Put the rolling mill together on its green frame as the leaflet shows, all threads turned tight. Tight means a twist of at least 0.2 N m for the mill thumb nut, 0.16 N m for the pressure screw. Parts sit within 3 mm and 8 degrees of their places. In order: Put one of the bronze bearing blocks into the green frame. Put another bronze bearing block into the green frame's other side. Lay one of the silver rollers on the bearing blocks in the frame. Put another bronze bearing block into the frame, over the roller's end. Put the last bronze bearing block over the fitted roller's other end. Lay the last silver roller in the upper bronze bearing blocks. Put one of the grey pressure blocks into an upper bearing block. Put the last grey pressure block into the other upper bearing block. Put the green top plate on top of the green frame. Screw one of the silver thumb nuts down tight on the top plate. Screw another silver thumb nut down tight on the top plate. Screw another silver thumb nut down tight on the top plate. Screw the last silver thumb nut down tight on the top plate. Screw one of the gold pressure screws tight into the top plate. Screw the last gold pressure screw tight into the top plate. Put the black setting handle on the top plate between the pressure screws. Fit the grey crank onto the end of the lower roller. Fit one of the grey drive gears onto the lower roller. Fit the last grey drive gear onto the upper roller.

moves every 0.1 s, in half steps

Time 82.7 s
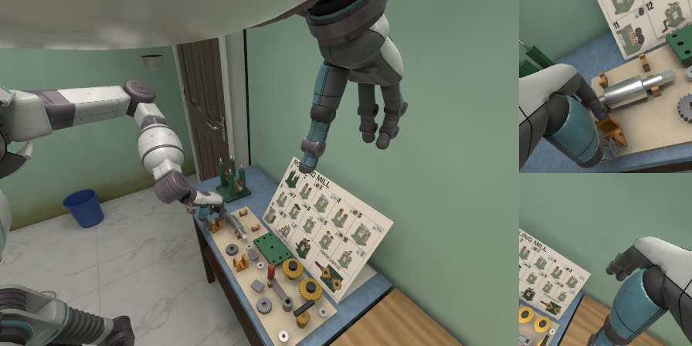C534 R529539325500600500584501555119t521486652i530630654m506630655e459487206 L454666415500600499431500428016t522467653i524418655m509444579e377566485

hold
hold
L500500500
hold
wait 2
L500498500
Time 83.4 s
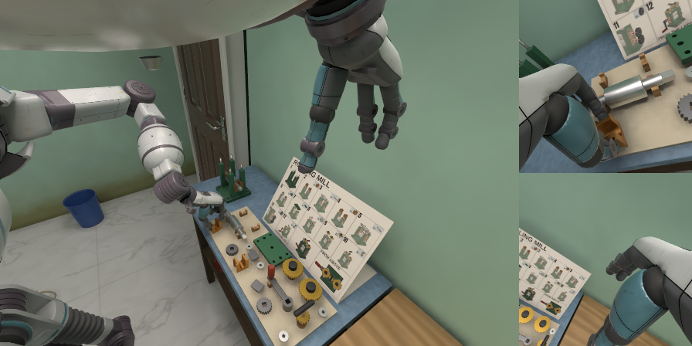C534 R529539325499600500584501555119t521486652i530630654m506630655e459487206 L454666415500600499431500428016t523467653i524418655m509444579e377566485

hold
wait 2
Lt504474492i503525492
L500500500t502487497i501513497
Lt500501500i500501500
Li500499500
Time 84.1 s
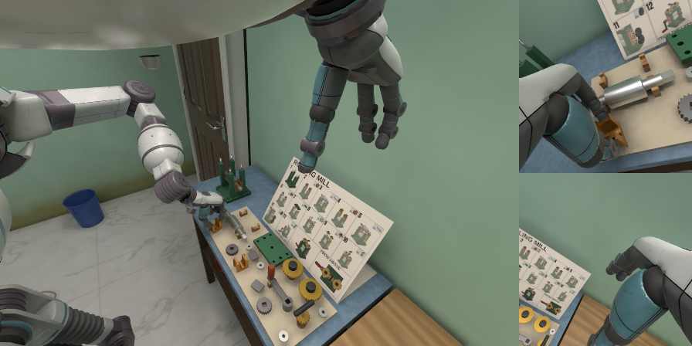C534 R529539325499600500584501555119t521486652i530630654m506630655e459487206 L454666415500600499431499428017t523468653i524417655m509444579e377566485

hold
Lt500500499i500499500
Lt500501500i500499500
Lt500505500i499495500m500500501
Lt499509500i498491499m500501507
Li498491499m500500507
Li498495500m500500507
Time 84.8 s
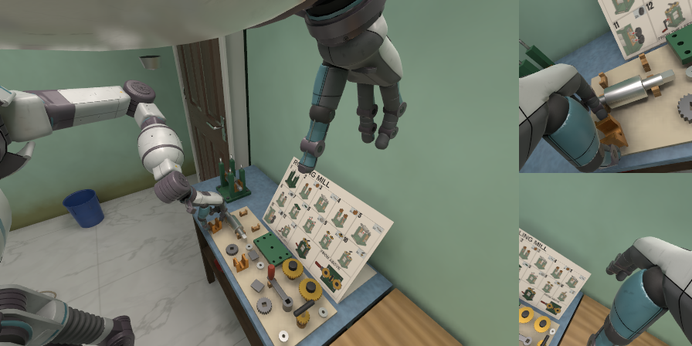C534 R529539325499600500584501555119t521486652i530630654m506630655e459487206 L454666415500600499431499428030t522477653i523408654m509445584e377566485

Lm500500507
Lm500501506
L500486500m500501505
L500464500m500500502
L500452500500510500500m500500501e484464511
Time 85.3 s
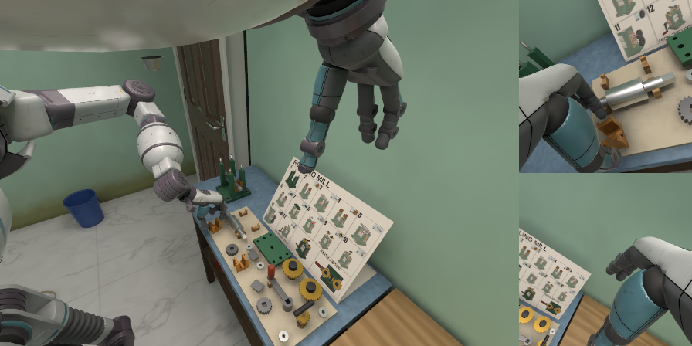C534 R529539325499600500584501555119t521486652i530630654m506630655e459487206 L454663415500600499431499428033t521479653i521406655m509446592e376565485

L498456499500524500500e474456515
L496468498500536500500e466458518
L496482498500540500500e461466518
L496488498500540500500e460470515
L500486500498540499500e459470512
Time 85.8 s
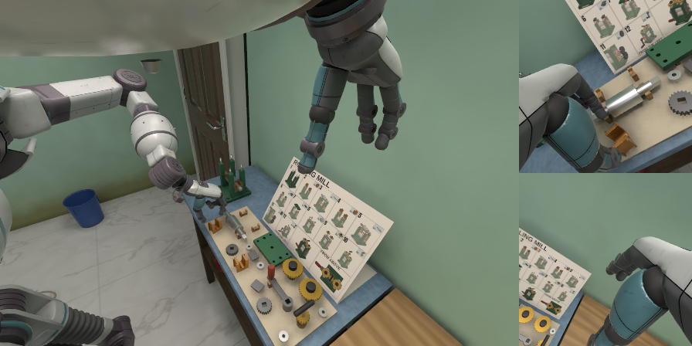C534 R529539325499600500584501555119t521486652i530630654m506630655e459487206 L453656415500600500413500450033t521479653i521406655m509446592e369555489

L496490498498540499500e459470512
L496490498498540499500
L498488499498540499500
L498488499498540499500
L498490499500542500500e464480508
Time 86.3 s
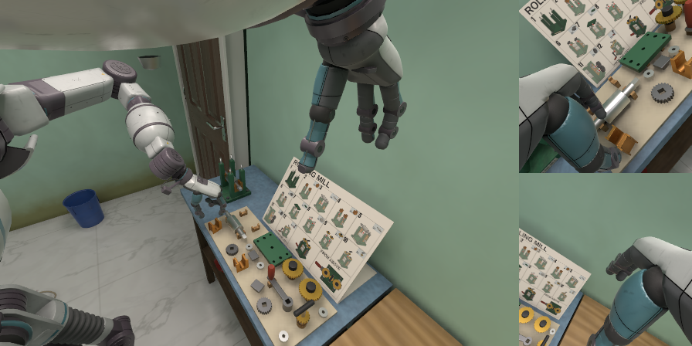C534 R529539325499600500584501555119t521486652i530630654m506630655e459487206 L452653414500600500402500482033t521479653i521406655m509446592e360548491

L498488499500542500500e462488507
L498488499498540499500e469484506
L496490498497540501500e471488507
L497490501497540501500e476486505
L500488500498540499500e479486502
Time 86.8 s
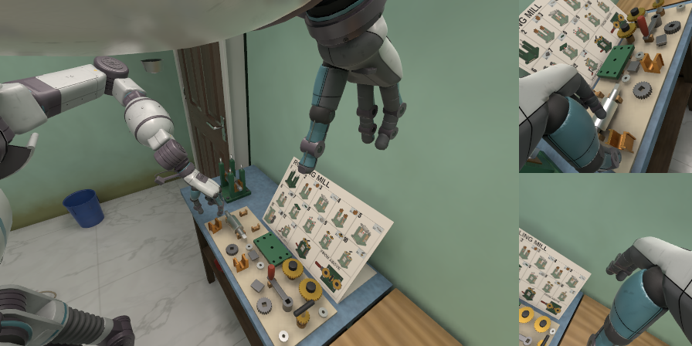C534 R529539325499600500584501555119t521486652i530630654m506630655e459487206 L452650414500600500402500518033t521479653i521406655m509446592e353545492

L500488500498540499500e484488502
L496490498500540500500e489490500
L496492498499540502500e496490500
L498488499499540502500e501486498
L498490499499538502500e504488500
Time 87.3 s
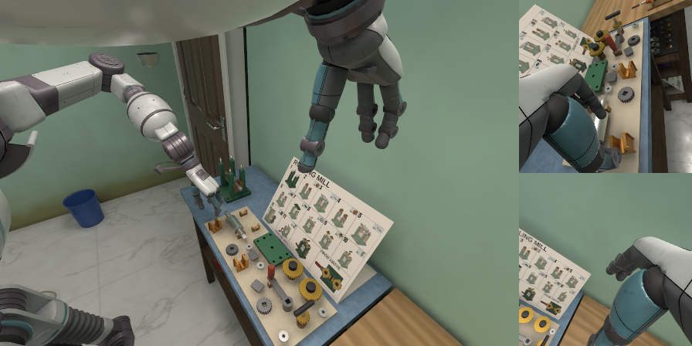C534 R529539325499600500584501555119t521486652i530630654m506630655e459487206 L451647414500600500414500551033t521479653i521406655m509446592e351542493

L501490498500536500500e504492500
L501492498498530499500e504502500
L501492498498522499500e500508500
L498498499499514502500e500510500
hold
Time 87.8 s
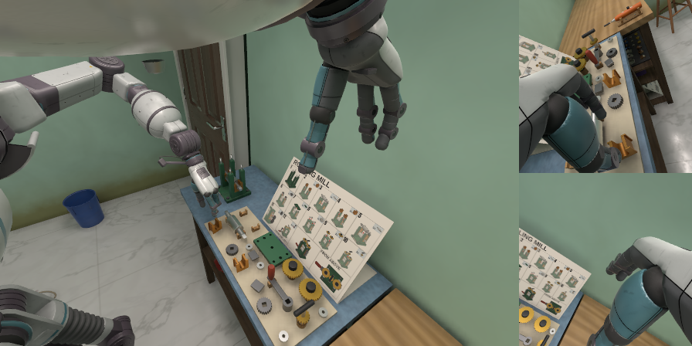C534 R529539325499600500584501555119t521486652i530630654m506630655e459487206 L451645413500600499428501569033t521479653i521406655m509446592e351543493

hold
hold
hold
L501520498t500498500i500503500
L500542496500502500500t500499500i500501499
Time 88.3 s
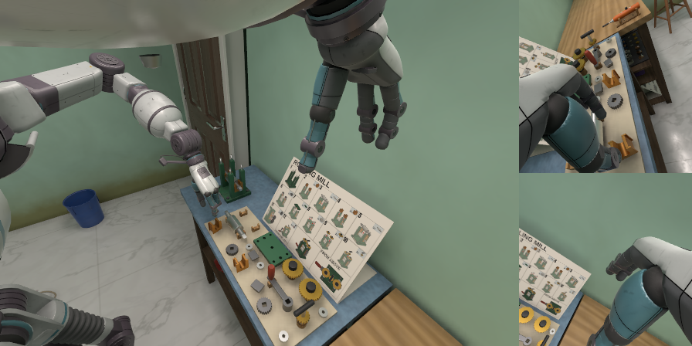C534 R529539325499600500584501555119t521486652i530630654m506630655e459487206 L451646413500600499428501569032t521478653i521406655m509446592e351543492

L501564494t500493500i501508499m500500499
L502568496t500499500i500502500m500500501e528530497
L502568496t500497500i500502500
L499558497t501492499i501506499m500500499
L500542500t500500501i500500501m500499500
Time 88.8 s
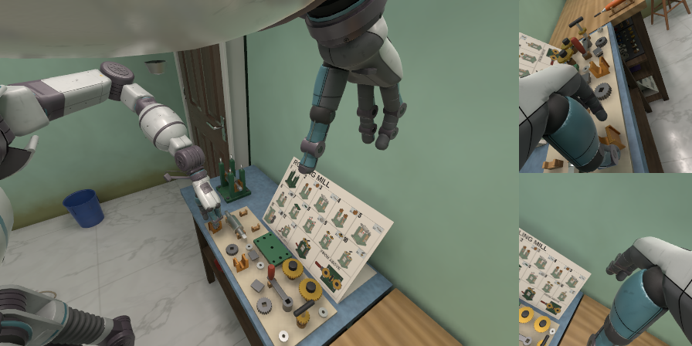C534 R529539325499600500584501555119t521486652i530630654m506630655e459487206 L451662412499600499429500570024t522473653i522412654m509446593e357551492

L500530500t500498500i500503500
L498516499t499503500i499497500
L500506500i500498500
hold
hold
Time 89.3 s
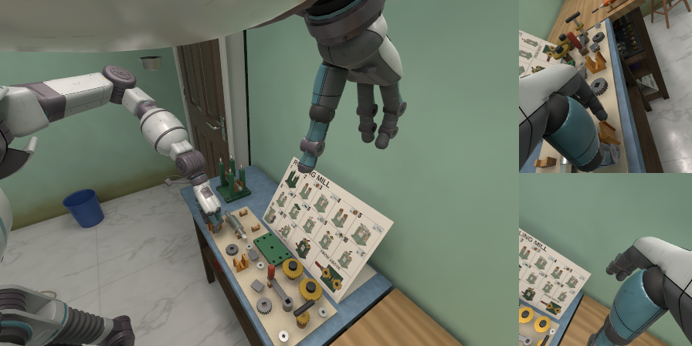C534 R529539325499600500584501555119t521486652i530630654m506630655e459487206 L451666412500600499429500570026t521474653i522410655m509445593e358554491

hold
Lt500497500i500504500
L502500501t500496500i500506500
Lt500496500
Lt500496500i501506500
Li501506500
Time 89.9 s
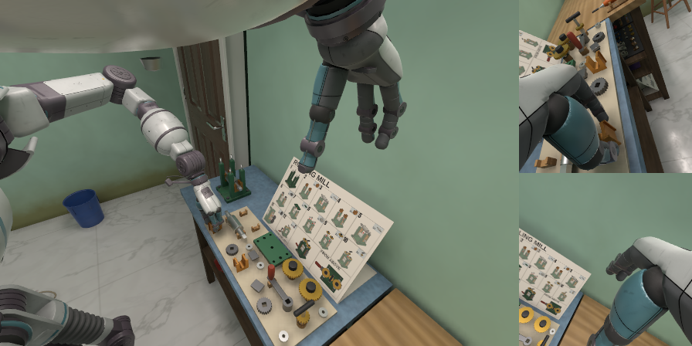C534 R529539325499600500584501555119t521486652i530630654m506630655e459487206 L452666412500600499429500570018t522469653i523416655m509445593e358554491

Lt500497500i501506500
Lt500497500i501506500
Lt500497500i500500499
L499500502t500501500i500503499
Lt500491498i501512497m500501498
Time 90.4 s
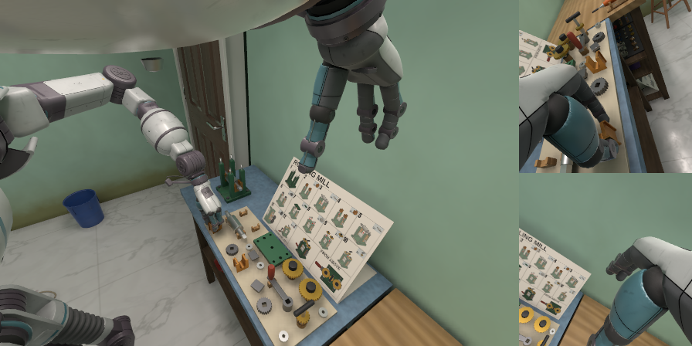C534 R529539325499600500584501555119t521486652i530630654m506630655e459487206 L452666412500600499429500570014t522467653i523420655m509445593e358554491

Lt501481495i503523494m500501496
Lt503472492i505528490
Lm500500496
Lt504471491i505527490m500500496
Lm500500496
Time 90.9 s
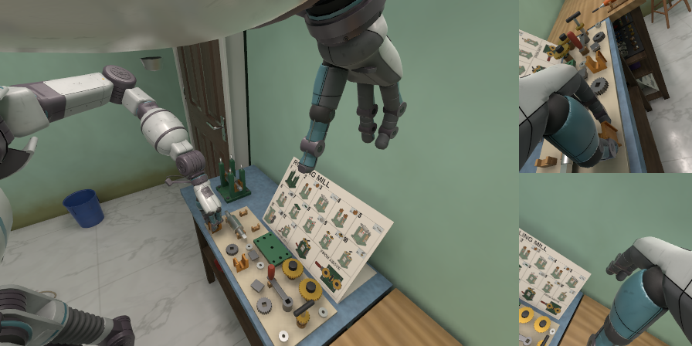C534 R529539325499600500584501555119t521486652i530630654m506630655e459487206 L452666413500600499429500570011t521466653i526423655m509446586e358554491

Lm500500496
L500488500
L500464500m500500496
L502434501500502500500e486458502
L502408505t505472491i502528489m500500497e479444504
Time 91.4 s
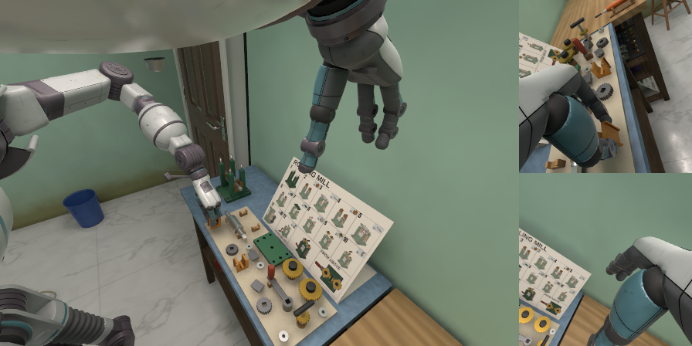C534 R529539325499600500584501555119t521486652i530630654m506630655e459487206 L452658413500600499429501571011t520465653i526423655m509446581e356550492

L504394515503504499500m500499498e470442504
L507390527503506499500e461450504
L516392547503510499500e456458505
L523404567501512498500e460472502
L529424583501512498500
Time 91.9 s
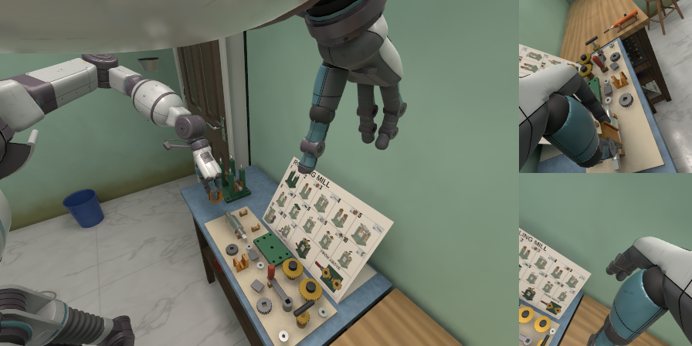C534 R529539325499600500584501555119t521486652i530630654m506630655e459487206 L455633423502600501434501575012t521466653i524423655m509445579e347539493

L534434596502512496500
L535446603503512497500
L536454606503512499500e496502500
L539464609503512499500e509502500
L540478612503510499500t506471491i504527490m500499499e513506499
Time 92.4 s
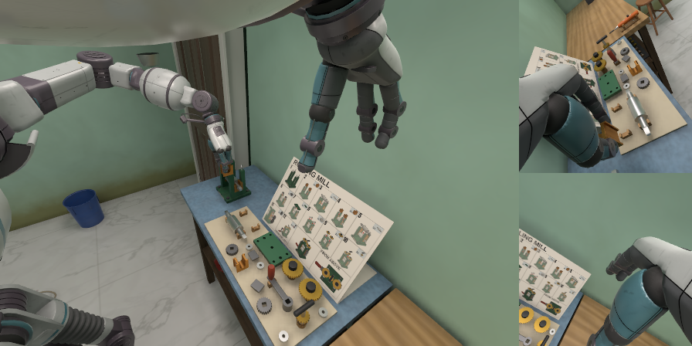C534 R529539325500600500584501555119t521486652i530630654m506630655e458487206 L464621449505600502443501582012t521466653i524423655m509445579e343540493

L537500604503508499500e520516500
L532518591503506499500e522518499
L522534563503504499500e522520499
L510542531503502499500e513518499
L504534506t502472490i505528489e507512499
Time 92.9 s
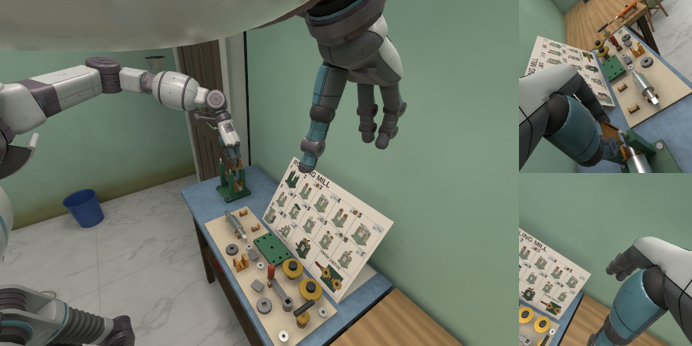C534 R529539326499600499584501555119t521486652i530630654m506630655e459487206 L469627466506600502446501584012t524465653i523423655m509444578e348545493

L499518497
hold
hold
hold
hold
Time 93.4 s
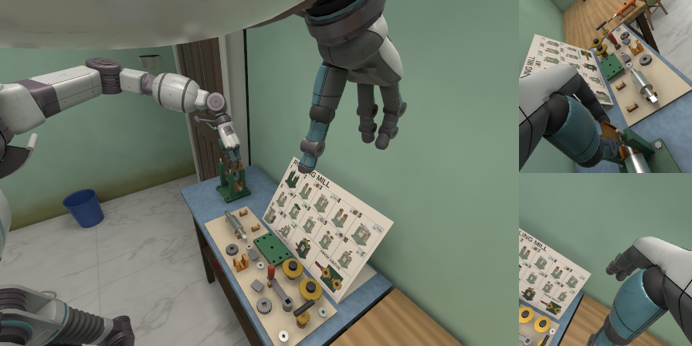C534 R529539325499600500584501555119t521486652i530630654m506630655e459487206 L469628466506600503446501584012t523465653i523423655m509444578e348545493

hold
L500500500501502494500
L498504499502504490500
L498508499501504492500
L498508499501504494500
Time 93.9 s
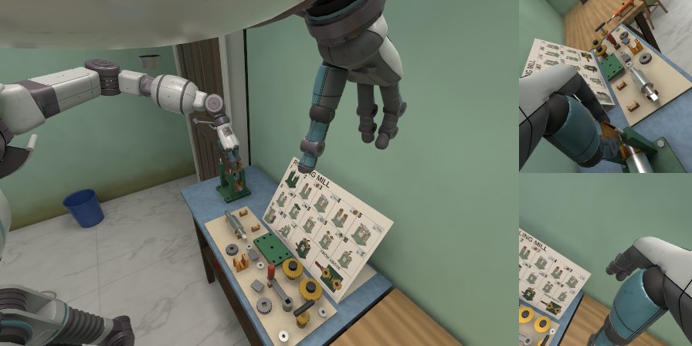C534 R529539325499600500584501555119t521486652i530630654m506630655e459487206 L469630465511599504448502585012t523465653i523423655m509444578e347547493

L502506501
L502508501t501473491
L500510500
L498510499
hold
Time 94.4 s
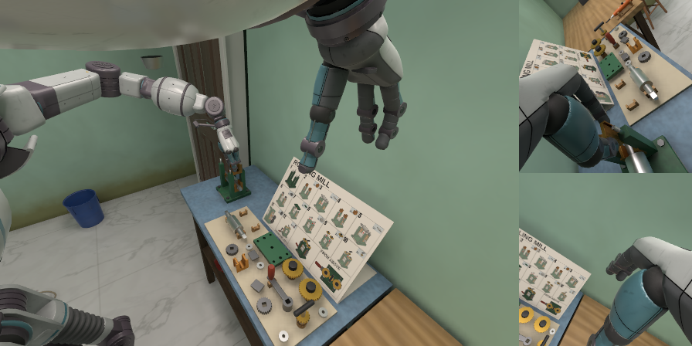C534 R529539325499600500584501555119t521486652i530630654m506630655e459487206 L470632465512599504449503586012t523465653i523423655m509444578e346548493

L500500500
hold
hold
L500514500
L500530500
L500542500e509514500
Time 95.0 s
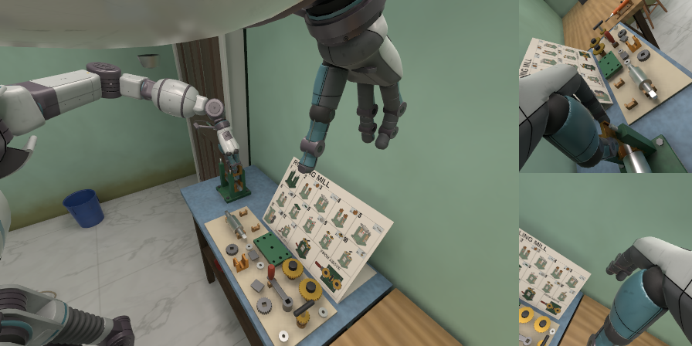C534 R529539325499600500584501555119t521486652i530630654m506630655e459487206 L470635465512599504449503586012t522465653i523423655m509444578e347550493

L500540500e509512500
L500538500e509512500
L500534500
L500524500
L500514500
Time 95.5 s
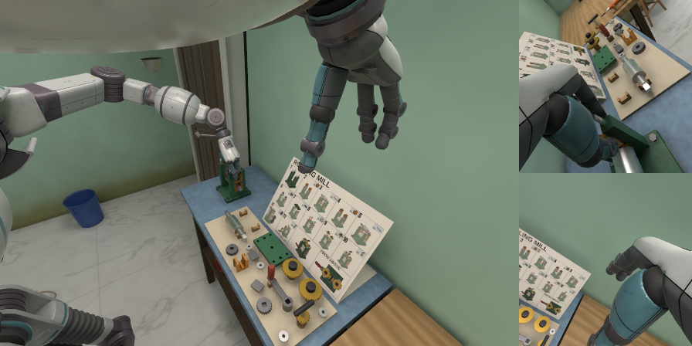C534 R529539325499600500584501555119t521486652i530630654m506630655e459487206 L470644466512599504449503586012t522465653i523423655m509444578e349553493

hold
L500502500
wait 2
Lt500486497i502515496
Lt501500500i500501500
Lt500501500i500499500
hold
L500502500t500500499i500500499
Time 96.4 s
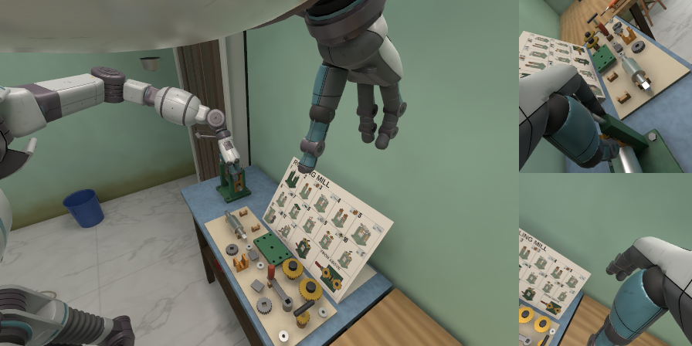C534 R529539325499600500584501555119t521486652i530630654m506630655e459487206 L470645466512599504449503586015t523467653i523420656m509444578e349554493

Lt500501500i500499500
Lt500504500i499495500m500500501
Lt499508500i498489499m500500502
Lt499508500i499490499m500502508
Lt499504500i499494499m500499508
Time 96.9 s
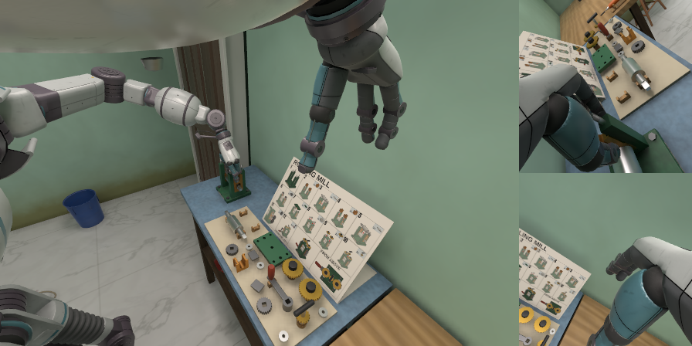C534 R529539325499600500584501555119t521486652i530630654m506630655e459487206 L470645466512599504449503586026t522474653i522411655m509445581e349554493

Lt499500500i500499500m500500507
Lt500498500m500500507
L500486500m500500503
L500460500m500500503
L500430500m500500502e490466502
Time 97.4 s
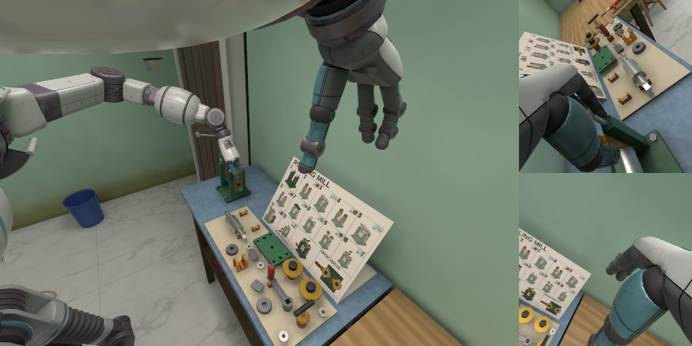C534 R529539325499600500584501555119t521486652i530630654m506630655e459487206 L470642466512599504449503586026t521474653i522410655m509445591e348553493

L502412496e488458501
L503414473499500502500m500501501e496458500
L506434437498502504500e510466498
L511464402e526472496
L514488386498502504500e540480494
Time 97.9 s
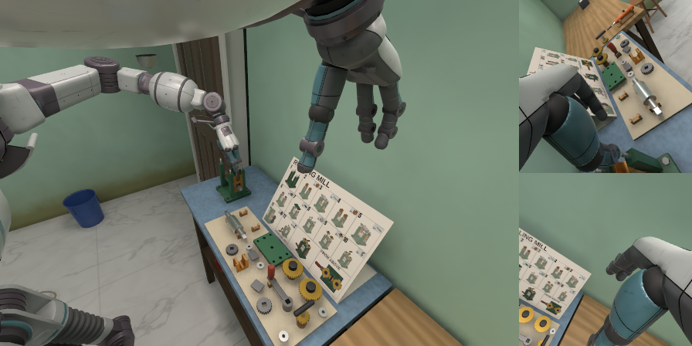C534 R529539325499600499584501555119t521486652i530630654m506630655e459487206 L471625455511599503449503586026t521474653i522410655m509446592e348543493

L514506379498504505500e550486492
L514510379498504505500e557490490
L514512381498504504500e560490488
L512516380498504504500e566490486
L514512381498504504500e570488481
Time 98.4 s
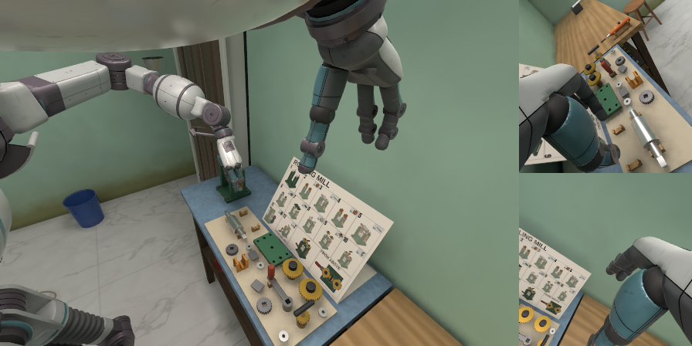C534 R529539325499600499584501555119t521486652i530630654m506630655e459487206 L474627425507600502452501588026t521474653i522410655m509446592e363540490

L513516379498504505500e576488477
L513514379e580488472
L514516379497502503500e582486469
L511522382497504503500e587490462
L514528386497504503500e589494457
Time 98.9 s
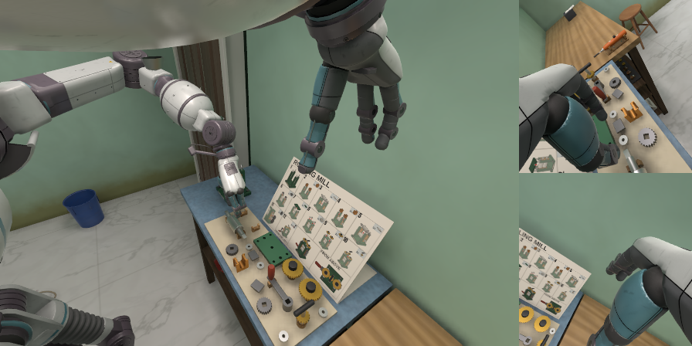C534 R529539325500600499584501555119t521486652i530630654m506630655e459487206 L478631395503600500454501589026t521474653i522410655m509446592e384536482

L511542393498504504500e588504454
L511552402498502504500e585514452
L508552423497502501500e566518460
L504546447497502501500
L501528472
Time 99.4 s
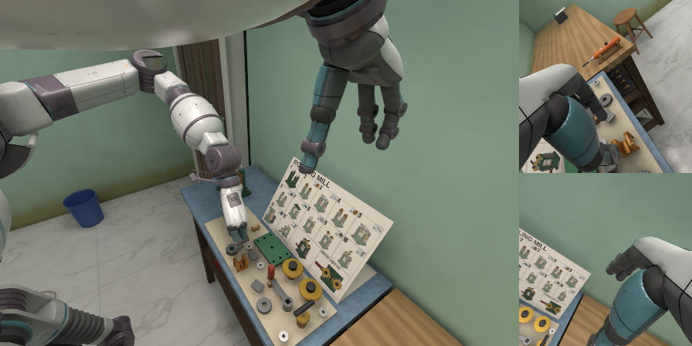C534 R529539325499600499584501555119t521486652i530630654m506630655e459487206 L480643373499600499456500590026t521474653i522410655m509446592e403539472

L500514489
hold
hold
hold
L501520498500498500500
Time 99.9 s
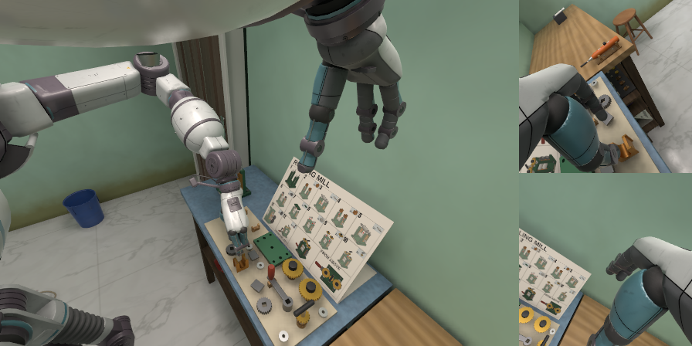C534 R529539325500600500584501555119t521486652i530630654m506630655e459487206 L480645371500600499456501590026t521474653i522410655m509446592e404540471

L500540496500494500500
L498562495500492500500e524510485
L500568496501492498500e529508480
L499568497
L500558500
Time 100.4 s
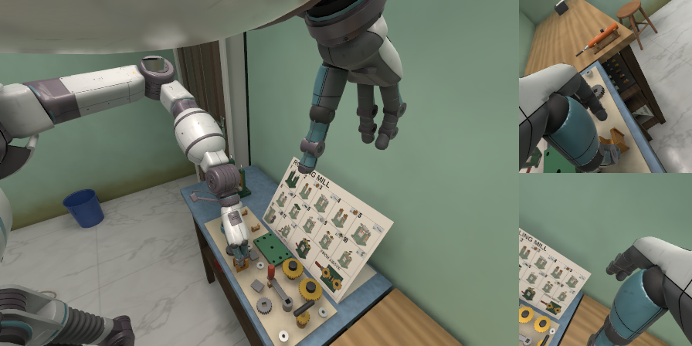C534 R529539325499600500584501555119t521486652i530630654m506630655e459487206 L480659370500600499452500587026t521474653i522410655m509446592e409544468

L500544500
L500532500
L500516500
hold
hold
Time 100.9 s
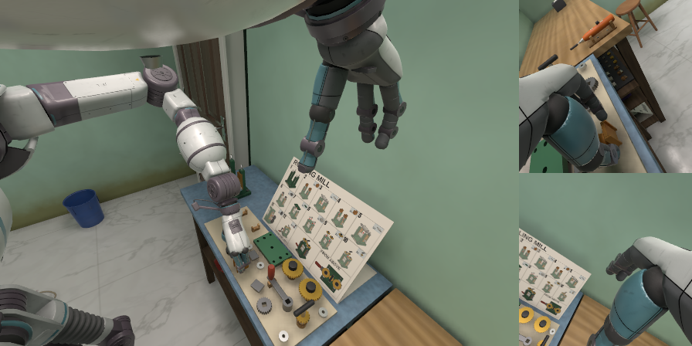C534 R529539325500600500584501555119t521486652i530630654m506630655e459487206 L480666370500600499452500587026t521474653i522410655m509446592e410549467

hold
hold
L502500501t500497500i500503500
Lt500496500i500504500
L502500501i500504500
Lt500497500i501504500
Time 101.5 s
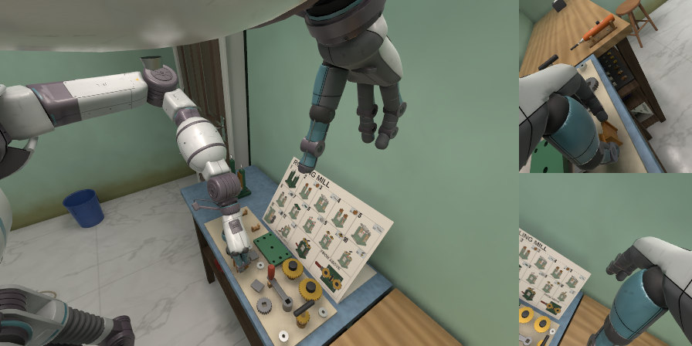C534 R529539325499600500584501555119t521486652i530630654m506630655e459487206 L480666371500600500452500588021t522470653i522413655m509446592e410549467

Lt500497500i501504500
Lt500497500i501504500
Lt500497500i500504500
Lt500497500i500504500
Lt500496500i500504500
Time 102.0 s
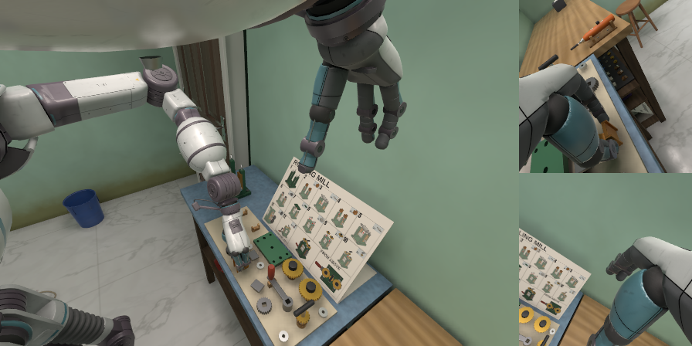C534 R529539325499600500584501555119t521486652i530630654m506630655e459487206 L480666371500600500452500587014t522467653i523419655m509446592e410549467

Lt500501500i499500500
Lt500491498i501509498m500500499
Lt501480495i503519494m500500496
Lt502473491i504526490
Lm500500496
Lt503473491i505526490m500500496
Lm500500496
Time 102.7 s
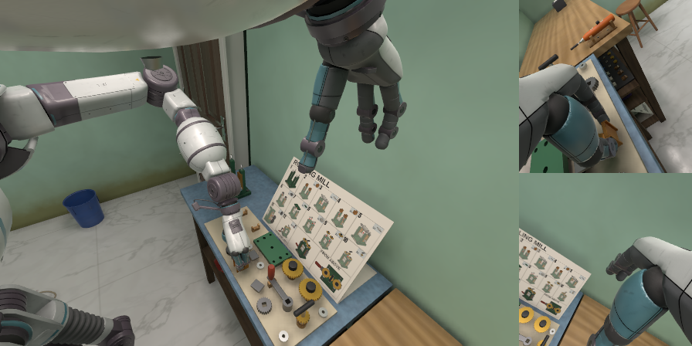C534 R529539325499600500584501555119t521486652i530630654m506630655e459487206 L480666371500600499452500587011t521464653i523422654m509446587e410549467

Lm500500496
Lm500500496
L500486500
L500464500m500500496e497466501
L498436504e489448506
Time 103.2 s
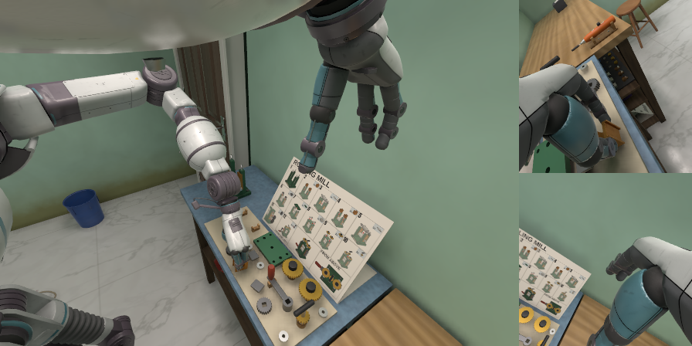C534 R529539325499600500584501555119t521486652i530630654m506630655e459487206 L480663371500600499451501587011t521464653i525422654m509446581e410547467

L495410511503498499500e476438515
L481402527t505473491m500499499e453444532
L469406550e429450545
L463416573500500500500e408462553
L461430588e398478557
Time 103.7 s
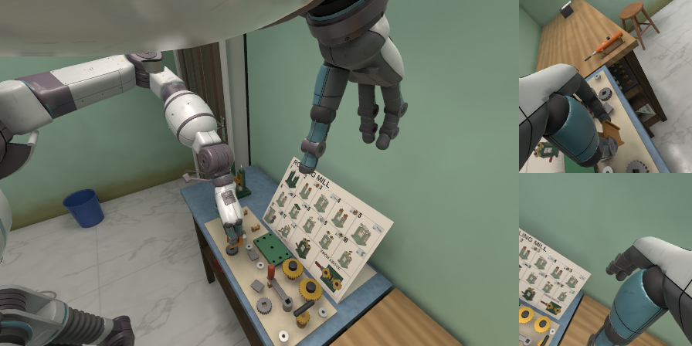C534 R529539325499600500584501555119t521486652i530630654m506630655e459487206 L475641379501600501451500587011t521464653i525422654m509445579e396533475

L462448599500498500500e391494557
L463466606e390510554
L467472612501498498500e390514545
L468480615e392516540
L467478617503498499500e397514530
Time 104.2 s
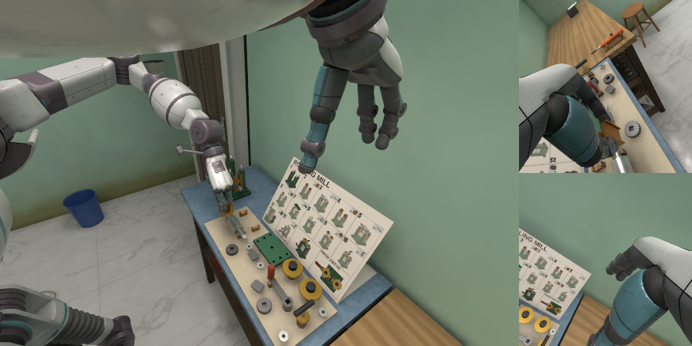C534 R529539325499600500584501555119t521486652i530630654m506630655e459487206 L466631405503600500450501586011t521464653i525422654m509445579e369534488

L466480616e403514525
L466480614t505473491e408512520
L468480615502498501500e412512515
L468480615503498499500e416510511
L469478613e424508508
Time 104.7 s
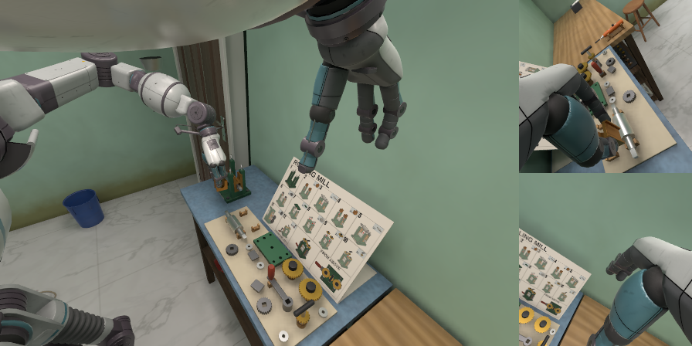C534 R529539325499600500584501555119t521486652i530630654m506630655e459487206 L458626434504600502449501586011t522464653i525422654m509445579e345538493

L466480614501498498500e428508505
L468480615e436508502
L475478616t506473491i502526491e447504500
L482482614502498501500e465504500
L496490617e487506501
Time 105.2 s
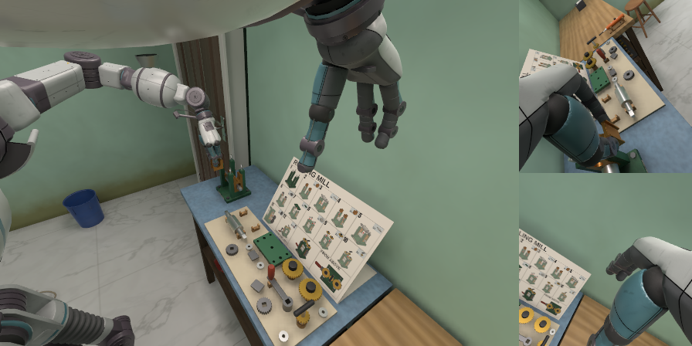C534 R529539325499600500584501555119t521486652i530630654m506630655e459487206 L451622462506600501448502585011t524464653i523421655m509445579e330540494

L517490619503498499500e511504500
L529504607e530506500
L531522588e541512501
L523536561t501473491e537516501
L513542530e522518501
